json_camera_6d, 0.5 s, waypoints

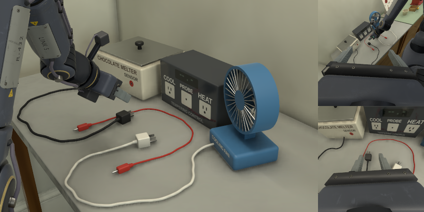R -102 -30 968, 43 28 86, 80 32 -51, 47. L -493 -251 828, 90 38 19, -17 73 -66, 110. Camera 1347, -4 -89 -46
{"right": {"position": [-0.102, -0.030, 0.968], "rotation": [0.417, -0.904, 0.088, 0.800, 0.319, -0.508], "gripper": 0.047}, "left": {"position": [-0.493, -0.251, 0.828], "rotation": [0.393, -0.566, -0.725, -0.168, 0.731, -0.662], "gripper": 0.110}}

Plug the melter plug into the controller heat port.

{"right": {"position": [-0.119, 0.002, 1.004], "rotation": [0.391, -0.920, -0.038, 0.672, 0.313, -0.672], "gripper": 0.047}, "left": {"position": [-0.494, -0.251, 0.829], "rotation": [0.393, -0.565, -0.725, -0.169, 0.731, -0.661], "gripper": 0.110}}
